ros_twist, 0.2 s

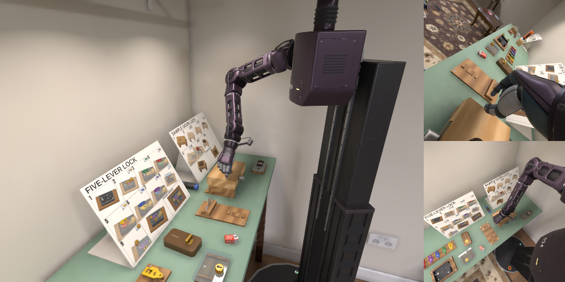R 335 -116 131, 5 -6 -100, 42 91 -4, 10, tips 13 23 104, 13 55 105, 5 37 62, -8 34 55, -18 33 50. Base. Camera 433 805 652, -3 -93 -37, -100 4 -2

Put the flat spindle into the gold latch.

twist: {linear: {x: 0.158, y: 0.150, z: -0.009}, angular: {x: 0.13, y: 0.07, z: -0.10}}
gripper: {position: 0.011}
thumb: {thumb_x: 0.000, thumb_y: 0.000, thumb_z: 0.000}
index: {index_x: 0.000, index_y: 0.000, index_z: 0.000}
middle: {middle_x: 0.000, middle_y: 0.000, middle_z: 0.000}
ring: {ring_x: 0.000, ring_y: 0.000, ring_z: 0.000}
little: {little_x: 0.000, little_y: 0.000, little_z: 0.000}
cmd_vel: {linear: {x: 0.000, y: 0.000}, angular: {z: 0.00}}
